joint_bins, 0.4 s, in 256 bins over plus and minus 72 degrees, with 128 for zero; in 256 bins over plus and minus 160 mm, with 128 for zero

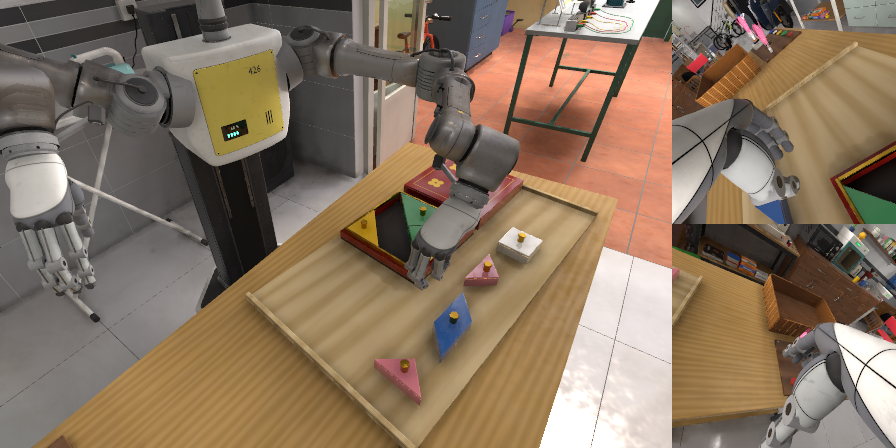R joints 46 131 -44 126 -86 51 -130, 414 -456 242, 0 0 -100, 93 -37 0, 104, tips 9 -10 133, 25 112 135, 6 113 135, -11 113 131. L joints 82 34 -69 75 109 -60 -36, 712 -9 91, -1 0 -100, -4 100 0, 31, tips 15 -27 134, 26 -74 136, 6 -74 135, -11 -43 71. Torso joints 600. Camera 976 -447 609, -59 50 -63, 67 74 -5

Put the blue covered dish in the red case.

128 128 128 128 127 128 129 255 128 128 128 128 128 128 128 128 128 128 128 128 132 114 125 99 123 133 135 76 128 128 128 128 128 128 128 128 128 128 128 128 129
